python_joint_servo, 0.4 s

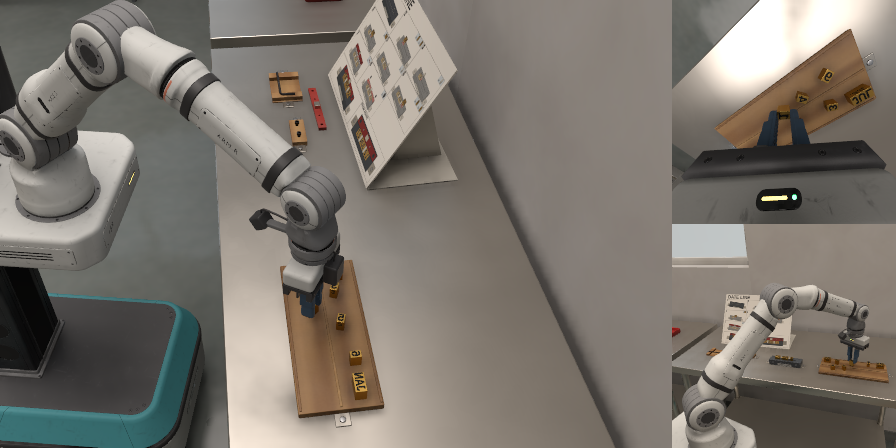R joints 31 39 74 0 67 -13, 604 -331 76, -1 0 -100, 31 95 0, 17. Torso joints 406. Base. Camera 663 -1051 955, -3 72 -70, 100 6 3
arm.servo_j([0.545, 0.686, 1.293, -0.004, 1.167, -0.225])
arm.gripper.move(0.017)
torso.move(0.406)
base.move(0.000, 0.000, 0.000)

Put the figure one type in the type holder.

arm.servo_j([0.481, 0.590, 1.431, -0.003, 1.126, 0.068])
arm.gripper.move(0.000)
